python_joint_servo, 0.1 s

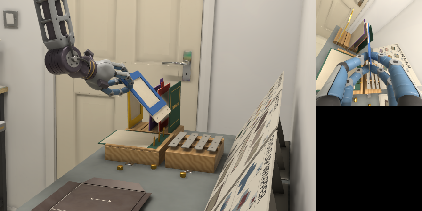R joints 84 27 140 -63 -64 52, 508 -449 1058, 85 -41 -34, -4 -70 72, 0, tips 18 -6 146, 18 8 146, -18 8 146, -18 -6 146. Torso joints 461. Camera -889 -939 1304, 94 26 -21, 27 -96 4
arm.servo_j([1.460, 0.465, 2.452, -1.097, -1.110, 0.916])
arm.gripper.move(0.000)
arm.move_thumb(0.018, -0.006, 0.146)
arm.move_index(0.018, 0.008, 0.146)
arm.move_middle(-0.018, 0.008, 0.146)
arm.move_ring(-0.018, -0.006, 0.146)
torso.move(0.461)

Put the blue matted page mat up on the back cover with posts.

arm.servo_j([1.476, 0.626, 2.493, -0.962, -1.326, 0.508])
arm.move_thumb(0.018, 0.023, 0.127)
arm.move_index(0.018, -0.034, 0.114)
arm.move_middle(-0.018, -0.032, 0.116)
arm.move_ring(-0.018, 0.033, 0.115)
